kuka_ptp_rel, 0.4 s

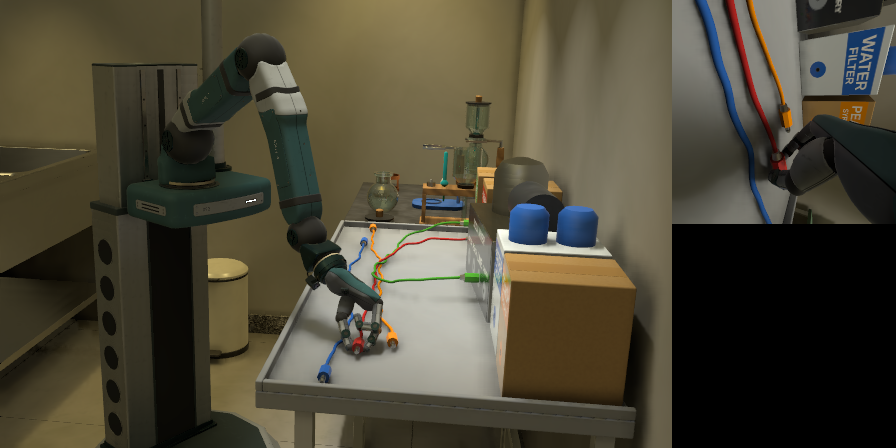R joints 7 50 111 -35 -56, 656 -92 17, 38 -55 -74, 82 57 1, 5, tips 15 33 124, 15 62 125, 7 44 71. Torso joints 593. Base. Camera 1432 -1040 540, -64 73 -24, 75 66 2

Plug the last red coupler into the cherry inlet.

PTP_REL {A1 -4.13, A2 -7.88, A3 2.03, A4 9.26, A5 -12.99}
GRIP(0.0)
SET_middle({middle_x 0.1, middle_y 0.2, middle_z -4.3})
